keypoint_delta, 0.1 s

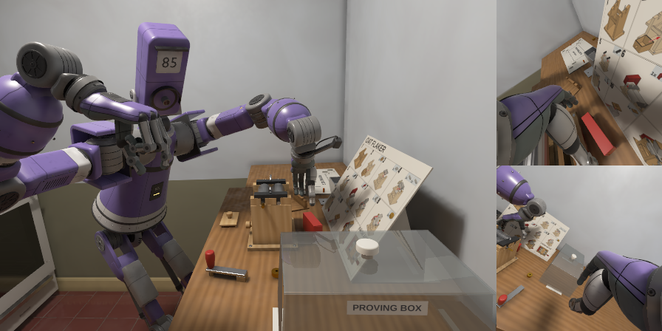R -174 118 500, 20 98 -3, 97 -20 -15, 17, tips 15 24 124, 15 69 125, 7 43 74, -10 40 66. L 160 318 824, 4 99 -14, -3 -14 -99, 96, tips 15 12 121, 21 -108 122, 4 -111 122, -12 -114 117. Base. Camera 437, -1 25 97, 100 6 0

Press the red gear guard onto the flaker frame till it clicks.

R500500500503499500495501501t500500500i500499500m500499499r500500500 L511522503510500504480500494t500508497i500495498m500497499r500500500 B500500500
